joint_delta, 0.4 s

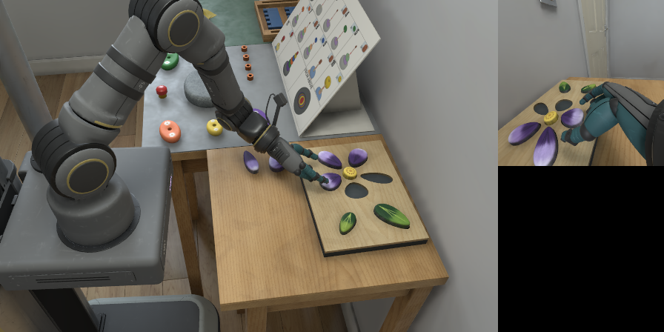R joints -35 41 6 119 82 -62 44, 491 142 58, 81 14 -57, 17 -99 0, 39, tips 12 3 105, 13 74 106, 6 36 62. Torso joints 537. Base. Camera 314 -514 778, 3 68 -73, 100 -4 0

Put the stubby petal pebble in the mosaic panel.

R418474574563598413545502t500499500i500503500m500500500 B500500500
